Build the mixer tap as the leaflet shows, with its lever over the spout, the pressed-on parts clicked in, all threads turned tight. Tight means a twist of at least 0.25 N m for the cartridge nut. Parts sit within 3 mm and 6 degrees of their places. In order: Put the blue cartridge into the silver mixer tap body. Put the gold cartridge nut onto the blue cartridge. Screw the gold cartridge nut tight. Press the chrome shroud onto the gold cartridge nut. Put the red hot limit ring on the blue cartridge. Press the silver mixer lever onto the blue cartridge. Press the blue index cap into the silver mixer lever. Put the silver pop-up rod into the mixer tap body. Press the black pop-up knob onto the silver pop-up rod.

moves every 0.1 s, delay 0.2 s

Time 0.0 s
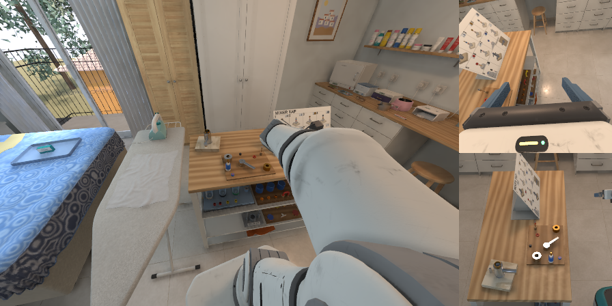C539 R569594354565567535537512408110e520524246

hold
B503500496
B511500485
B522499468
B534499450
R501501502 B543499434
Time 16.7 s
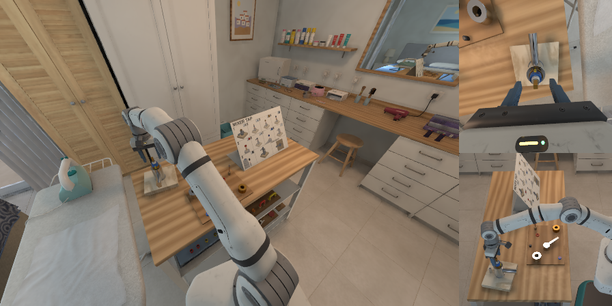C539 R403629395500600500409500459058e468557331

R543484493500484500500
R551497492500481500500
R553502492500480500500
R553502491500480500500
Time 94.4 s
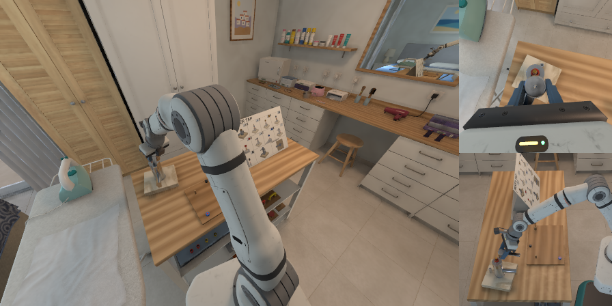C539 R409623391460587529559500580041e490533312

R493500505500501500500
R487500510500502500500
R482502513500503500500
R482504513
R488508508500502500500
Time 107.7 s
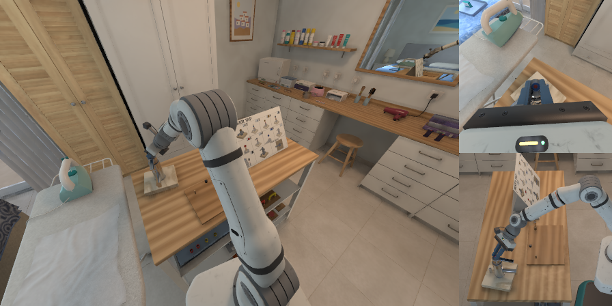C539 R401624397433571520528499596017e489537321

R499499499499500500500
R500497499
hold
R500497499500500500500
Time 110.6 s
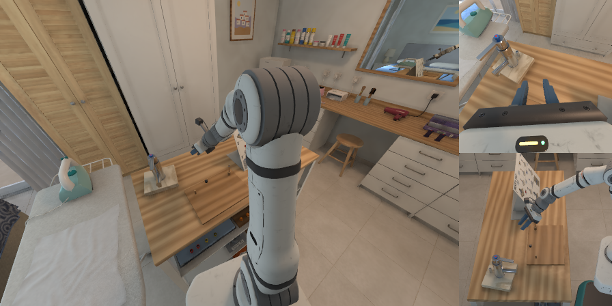C539 R460619398440570537553500585031e515524304

R553522501500507499500
R552523501500507499500
R551524501500507500500
R550524501501507500500
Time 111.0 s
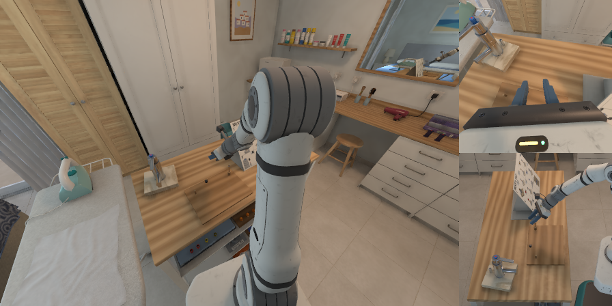C539 R481628398444570543561500579031e520524304

R548524502501507500500
R539520501500506500500
R528514501500504500500
R516508500
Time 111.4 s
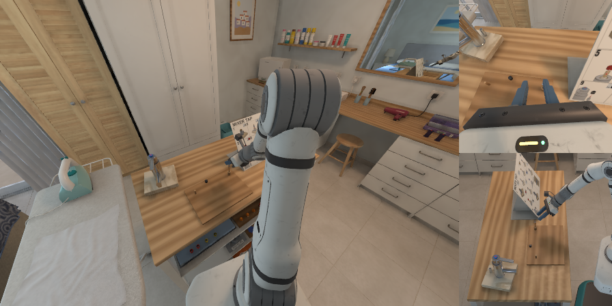C539 R501637399448570549568500573031e526525310

R507504500
hold
hold
hold
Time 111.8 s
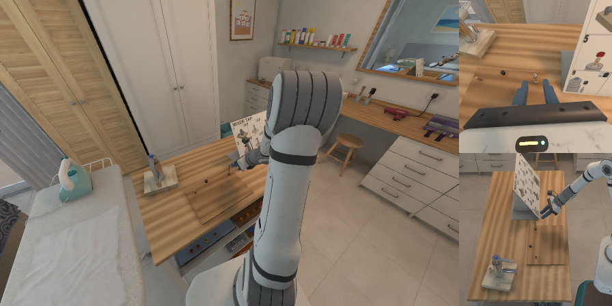C539 R507640399449570550570500571031e529527313

hold
R494503506500501500494
R487508512
R480515519
R478519521
R484524515
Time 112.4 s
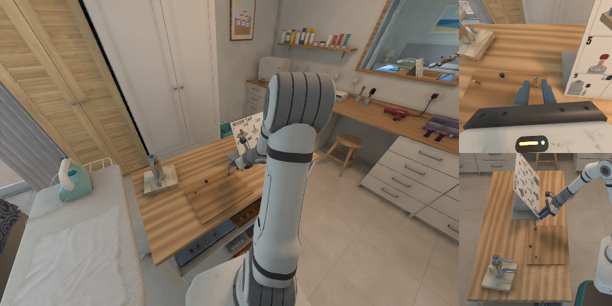C539 R503643403449570551571500571025e527529318

R492525508
R498522502
R500516500
R500509499
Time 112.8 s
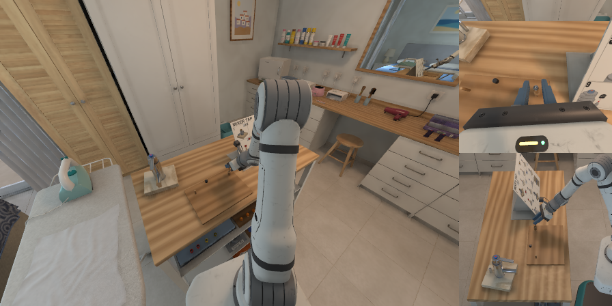C539 R498652408449570551571500571025e526533326

hold
hold
hold
hold
R500500500499500500476
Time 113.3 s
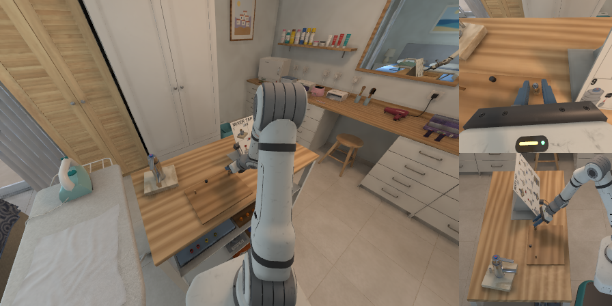C539 R498655408449570551571500571025e526535329

hold
hold
R500499500
hold
hold
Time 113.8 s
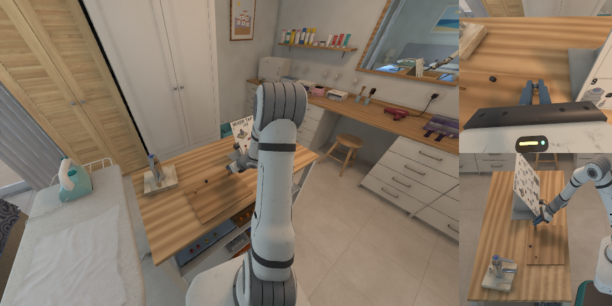C539 R498655408449570550571500571011e526535329

R500495500
R500487500
R500478500
R500471500
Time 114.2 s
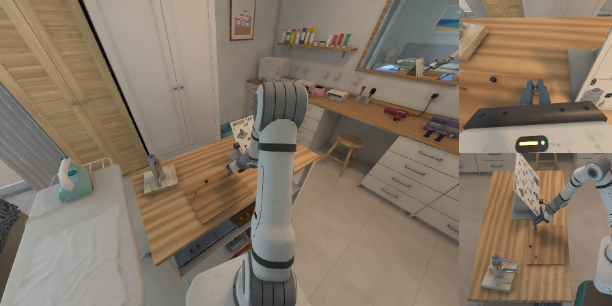C539 R498654407449570550571500571011e526535329

R492468501500497500500
R478468501500491501500
R461475502500484501500
R449486503500479500500
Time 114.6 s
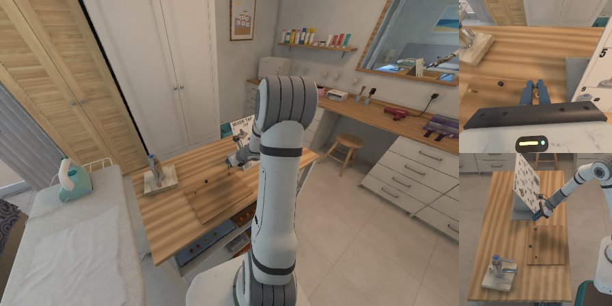C539 R496643408448570549569500573011e525530321

R442495503500477500500
R441497503500476501500
R441497502500476501500
R442496502500476501500
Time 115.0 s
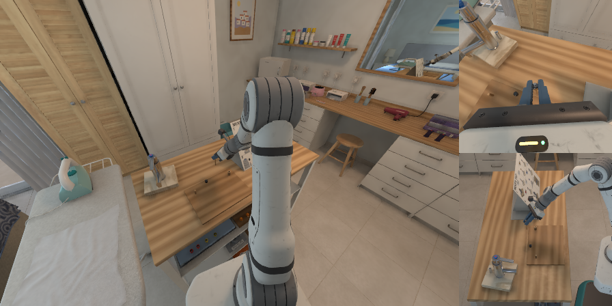C539 R476637409437570532546500589011e520531322

R442497502500476501500
R443497502501476501500
R443497502501476501500
R443496502500477501500
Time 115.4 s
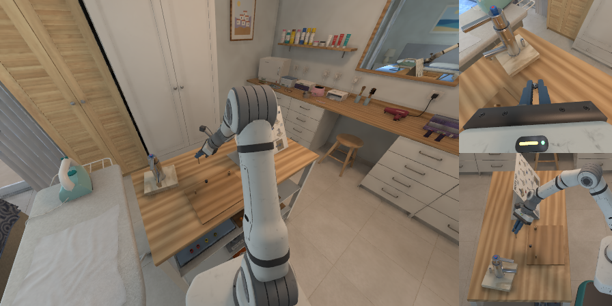C539 R450636409429570506510500600011e509539334

R443497502500477500500
R444497502500476500500
R444497502500476501500
R445497502500476501500
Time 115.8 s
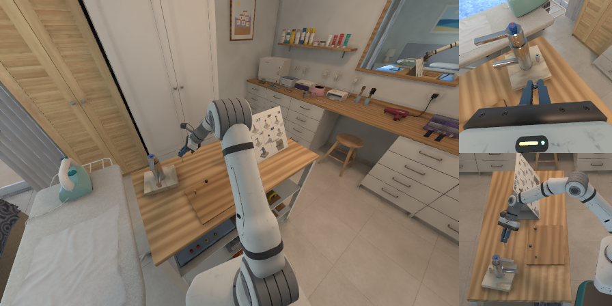C539 R429635410430570486481500598011e501547341

R450500502500479501500
R458505502500482501500
R472509502500488501500
R487512501
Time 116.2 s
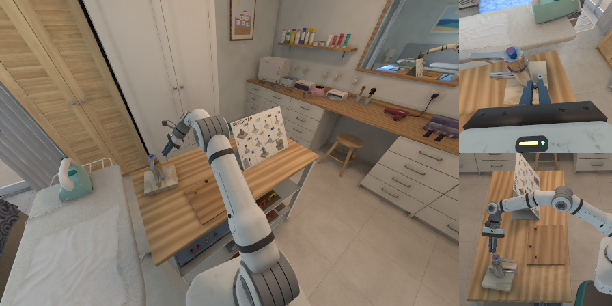C539 R409635410438570465451501587011e487565351

R497509500
hold
hold
hold
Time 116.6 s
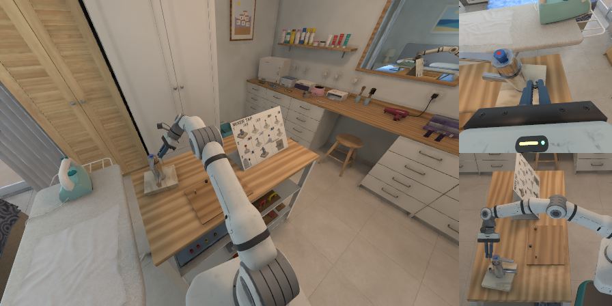C539 R403639411440570460445501583011e481576355

hold
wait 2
R493500495
R487500490
R482502487
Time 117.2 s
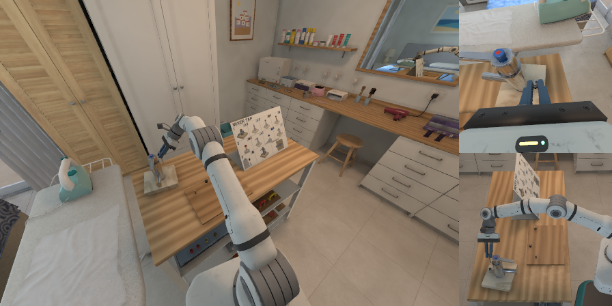C539 R403639411440570460445500583011e481576355

R484504488
R489506493
R496506497
R500504500
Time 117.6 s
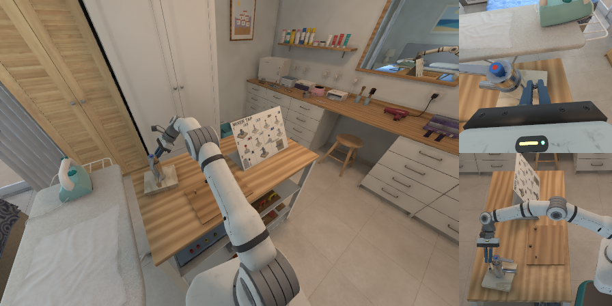C539 R397641406440570460445500583011e478575353

hold
hold
hold
R500505499
R500510499
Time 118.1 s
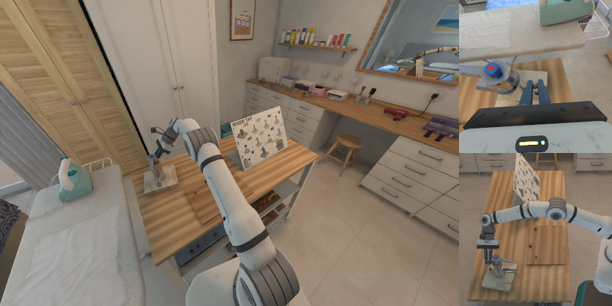C539 R396642406440570460445500583011e478576353

R500513499
R500511500
R500508500
R500506500
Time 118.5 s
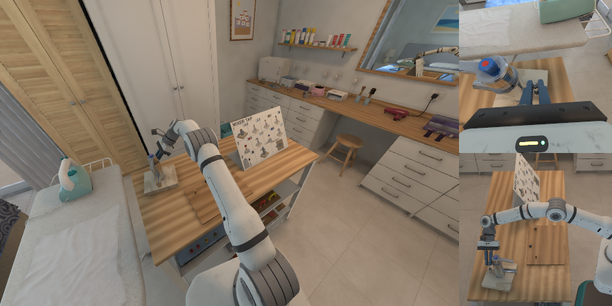C539 R396645406440570460445500583011e477577353

hold
hold
hold
R500501499500499500510
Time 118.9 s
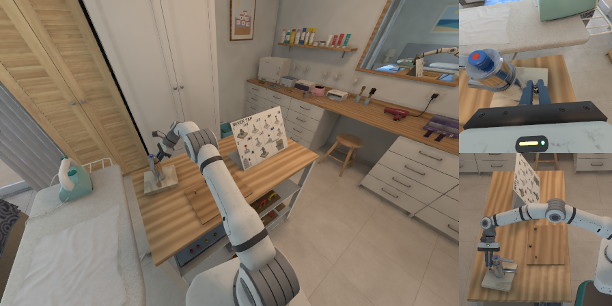C539 R396648406440570460445500583011e477578354

R500501499500499500507
R500501500500500500500
hold
hold
hold
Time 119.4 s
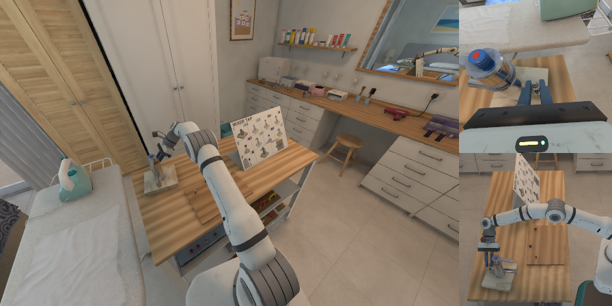C539 R396648406440570460444500583018e477578354

R500494499
R500485499
R508475503
R521469510500501500500
